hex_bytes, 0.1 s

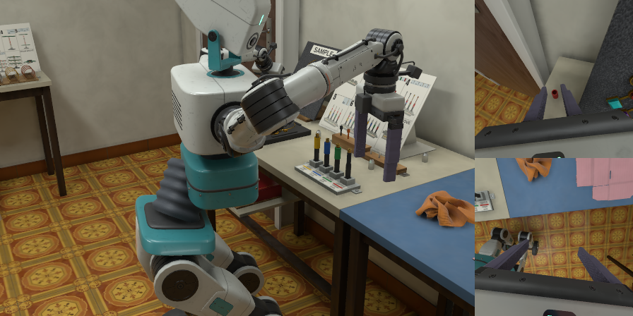R 288 475 1092, 0 100 0, 25 0 -97, 128. L 174 644 2356, 39 71 58, 83 0 -55, 36. Base. Camera 718, -1 39 92, 100 2 0

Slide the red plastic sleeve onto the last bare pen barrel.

8008008008008008000007FD7FD81C8177F77FFB81800800800
